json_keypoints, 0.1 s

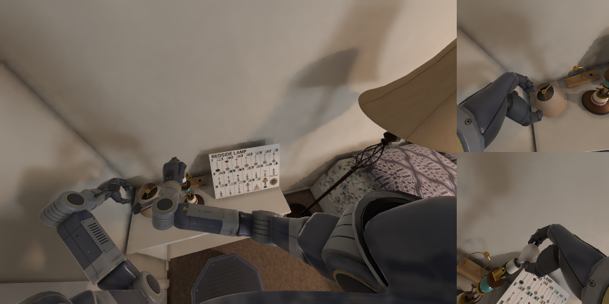R 488 109 380, 53 -18 -83, 85 8 53, 39, tips 15 19 124, 25 72 126, 6 74 126, -10 43 56, -22 41 51. L 463 329 323, 4 -20 -98, -98 -17 0, 44, tips 15 -17 124, 24 -76 126, 6 -77 126, -10 -40 66, -21 -39 59. Base. Camera 109 -15 922, 62 -15 -77, -23 -97 0
{"right": {"points": [424.7, 130.5, 479.0, 463.6, 106.3, 364.3, 513.3, 110.9, 395.2], "thumb": [14.6, 19.3, 124.3], "index": [24.6, 72.4, 125.6], "middle": [6.2, 73.7, 125.6], "ring": [-10.1, 43.3, 55.6], "little": [-21.8, 41.4, 51.3]}, "left": {"points": [458.6, 353.4, 440.3, 431.3, 323.4, 322.9, 494.6, 334.4, 322.9], "thumb": [14.8, -17.1, 123.9], "index": [23.8, -76.1, 125.5], "middle": [6.1, -76.5, 125.6], "ring": [-10.2, -39.9, 66.3], "little": [-21.2, -39.5, 59.1]}, "base": [0.0, 0.0, 0.000]}

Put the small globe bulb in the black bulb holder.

{"right": {"points": [423.9, 131.3, 478.9, 469.0, 107.7, 368.0, 506.2, 111.3, 391.0], "thumb": [17.6, 28.3, 123.3], "index": [22.9, 67.1, 124.5], "middle": [6.2, 66.7, 123.9], "ring": [-10.3, 43.7, 55.3], "little": [-21.4, 41.3, 51.3]}, "left": {"points": [458.1, 352.8, 440.6, 430.7, 322.7, 323.1, 494.2, 333.9, 323.2], "thumb": [14.2, -17.2, 123.9], "index": [23.8, -75.9, 125.5], "ring": [-10.3, -39.8, 66.3], "little": [-20.9, -39.6, 58.9]}, "base": [0.2, -0.1, 0.000]}
